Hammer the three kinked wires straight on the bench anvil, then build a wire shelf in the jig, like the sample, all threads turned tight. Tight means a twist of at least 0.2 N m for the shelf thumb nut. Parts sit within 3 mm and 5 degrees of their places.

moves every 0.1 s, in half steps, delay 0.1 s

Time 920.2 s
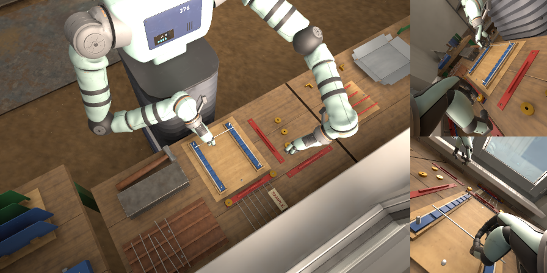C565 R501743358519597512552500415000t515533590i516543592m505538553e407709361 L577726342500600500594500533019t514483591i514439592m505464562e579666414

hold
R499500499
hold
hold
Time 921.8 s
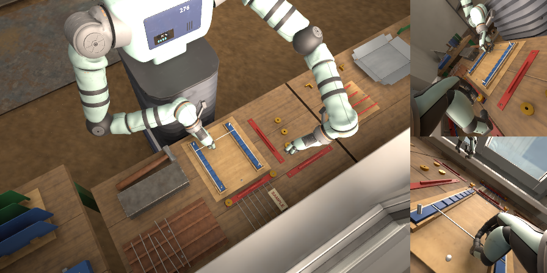C565 R502748358520597512553499415000t515533590i516543592m505538553e406708360 L577726342500600500594500533019t514483591i514439592m505464562e579666414

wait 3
Rt501510494i502490494
Rt500499500i500499500
Ri500501500
Rt500498500i500502500
Rt500497500i500503500
Rt500495500i499507500m500499502
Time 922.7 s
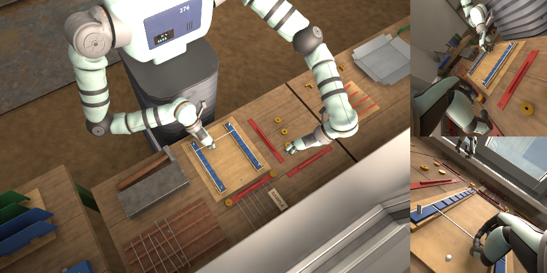C565 R502748358520597512553499415000t515532590i516545592m505538553e406708360 L577726342500600500594500533019t514483591i514439592m505464562e579666414

Ri499507500m500500505
R499498499m500500505
Rm500500505
Rm500500505
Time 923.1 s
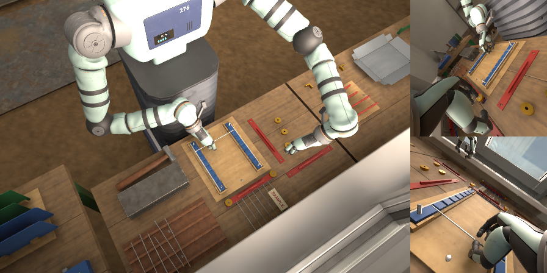C565 R502748358520597512553499415004t515528590i515551592m505537557e406708360 L577726342500600500594500533019t514483591i514439592m505464562e579666414

R499484501
R499460501
R497432500m500500501
R496410498500502500500e517504501
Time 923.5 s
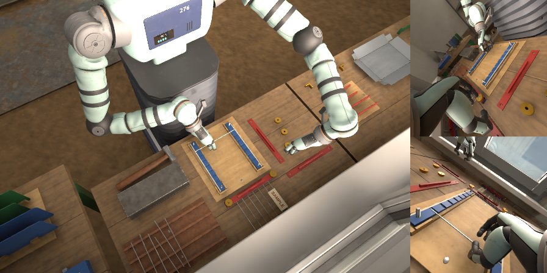C565 R502744358521597512553499415005t515527590i515552592m505537562e406708360 L577726342500600500594500533019t514483591i514439592m505464562e579666414

R492410485501510501500e522506504
R483424461500522503500e522508512
R477448442499532501500e518508516
R473478435499536501500e509506513
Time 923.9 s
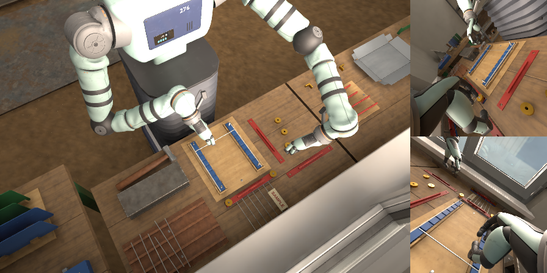C565 R500726353521597511546500411005t515527590i515552592m505537562e410709362 L577726342500600500594500533019t514483591i514439592m505464562e579666414

R474494432500538503500e507504510
R472498431501538501500
R472498431499538501500
R472498431499538501500
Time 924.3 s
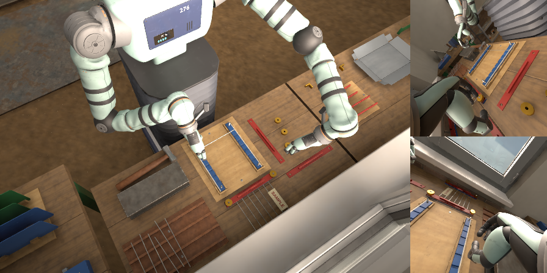C565 R494723338522597505520501402005t515527590i515552592m505537562e411710364 L577726342500600500594500533019t514483591i514439592m505464562e579666414

R472498431500538503500
R472500431500540503500e523500495
R474498432499540501500e523498490
R472498431499538501500
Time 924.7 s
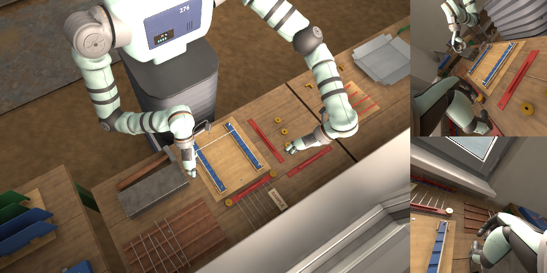C565 R488724320521598499487502401005t515527590i515552592m505537562e417711365 L577726342500600500594500533019t514483591i514439592m505464562e579666414

R472498431499538501500
R474498432499538501500
R475496431499538501500
R472498431500538503500e533484470
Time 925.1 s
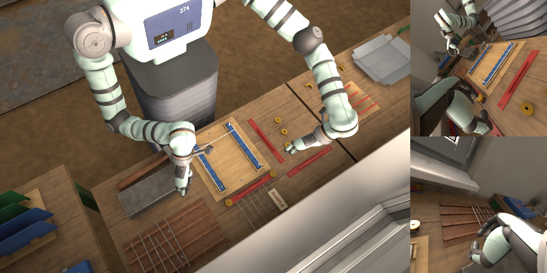C565 R482724305519598493460502409005t515527590i515552592m505537562e424709362 L577726342500600500594500533019t514483591i514439592m505464562e579666414

R474498432500538503500e531480466
R472496431499538501500
R474496429499538501500
R475498431499538501500
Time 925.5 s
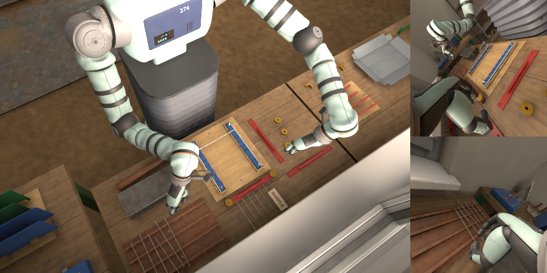C565 R476724289515598489435501424005t515527590i515552592m505537562e431705355 L577726342500600500594500533019t514483591i514439592m505464562e579666414

R475506434499536501500
R476522438499534501500
R481538452499526501500
R488550475499514501500e497482473
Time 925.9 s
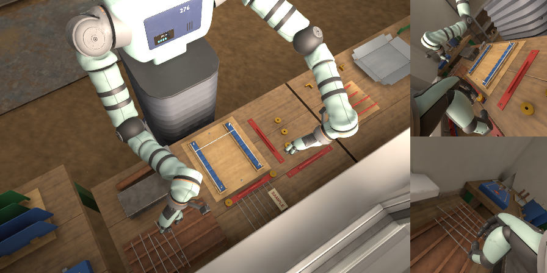C565 R471727276511599487419501442005t515527590i515552592m505537562e436700349 L577726342500600500594500533019t514483591i514439592m505464562e579666414

R493554490499506501500
R494554497
R497552500
R499546501499500499500
